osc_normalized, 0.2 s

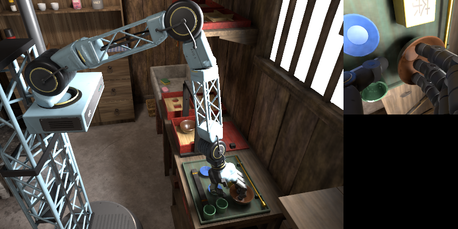R 733 -150 60, 38 -3 -93, 92 -6 38, 43, tips 0 -34 175, 30 32 178, 0 32 178, -30 32 178. Base. Camera 449 -827 937, 4 83 -56, 100 -5 -1

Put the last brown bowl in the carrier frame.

[-0.001, -0.001, -0.002, 0.000, 0.000, 0.000, 0.53, 0.000, 0.013, 0.000, 0.000, -0.013, 0.000, 0.000, -0.018, 0.001, 0.000, -0.022, 0.000, 0.000, 0.000, 0.000]
